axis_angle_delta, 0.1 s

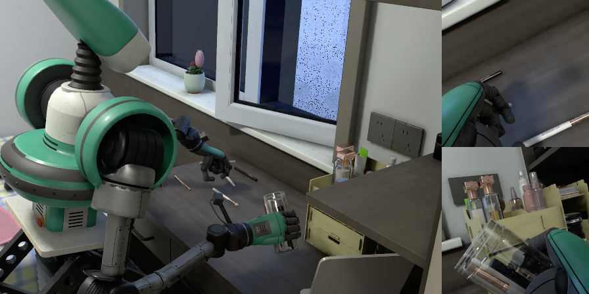R 501 -187 94, 86 32 -39, 49 -71 51, 28, tips 16 20 123, 21 68 124, 5 59 124, -12 64 120, -27 77 108. L 556 199 41, 0 -25 -97, -100 0 0, 13, tips 17 -27 106, 17 -67 108, 6 -43 74, -10 -40 66, -21 -39 60. Base. Camera -364 -1079 781, 55 75 -37, 82 -58 3

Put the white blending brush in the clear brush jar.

right position: 0.0 0.0 0.0; gripper: 1.3; thumb: 0.1 2.8 -0.6; index: 0.0 -1.5 -0.4; middle: 0.0 -1.0 -0.4; ring: 0.1 -0.6 -0.2; little: 0.0 -0.2 0.0
left position: 0.0 0.0 -1.8; rotation: 0.01 -0.83 0.56 0.3; gripper: 1.3; thumb: 0.0 0.0 0.0; index: 0.0 0.0 0.0; middle: 0.0 0.0 -0.1; little: 0.0 0.0 0.0
base: 0.0 0.0 0.0
